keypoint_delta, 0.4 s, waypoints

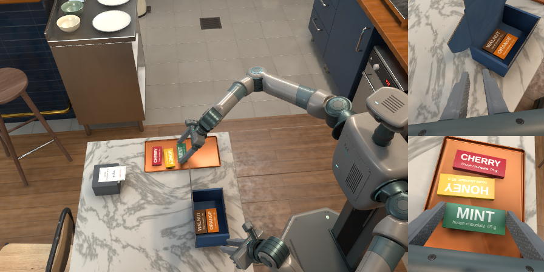R -122 1413 1140, -57 82 -6, -11 -1 99, 109. L 69 1236 577, -47 77 44, 68 0 73, 24. Base. Camera 1439, -1 75 66, 100 1 0

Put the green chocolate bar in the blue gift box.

R531445448499500504500501495 L500500500 B500500500
